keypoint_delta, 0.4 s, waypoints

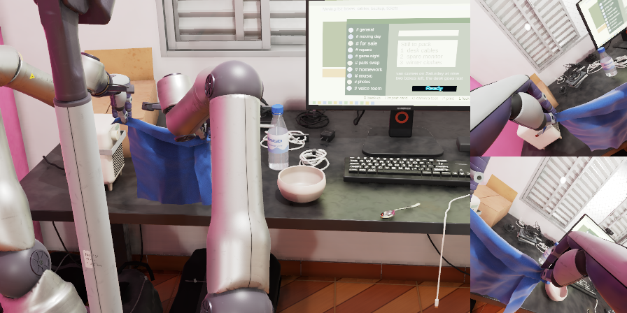R -108 661 1523, 10 94 31, 28 -33 90, 0, tips 17 43 137, 23 57 138, 6 56 139, -12 53 133. L -304 629 1575, 5 95 30, -15 31 -94, 0, tips 15 -41 138, 23 -55 138, 6 -55 139, -12 -53 134. Camera 1675, -2 43 90, 100 5 0

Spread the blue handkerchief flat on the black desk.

R521522516497500501499496509t504533485i499481491m500488493r500500500 L520494497498501495499498503t505464484i498521490m500512493r499499500
